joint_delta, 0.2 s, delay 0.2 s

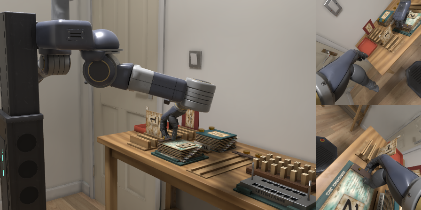R joints 38 77 -93 86 102 -65 -54, 458 -70 59, 2 -8 -100, -11 99 -8, 18, tips 14 29 124, 23 62 125, 6 62 126, -10 41 59, -22 42 51. L joints 88 79 -46 131 98 -103 27, 307 276 259, -12 0 -99, -96 24 12, 96, tips 15 12 123, 21 -106 124, 4 -106 125, -13 -107 122, -28 -104 102. Torso joints 568. Base. Camera -396 -1170 443, 57 80 -18, 81 -58 2

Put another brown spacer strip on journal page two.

R500500500500500500500511t500494500i500507500m500508500r500500501l501499501 B500500500
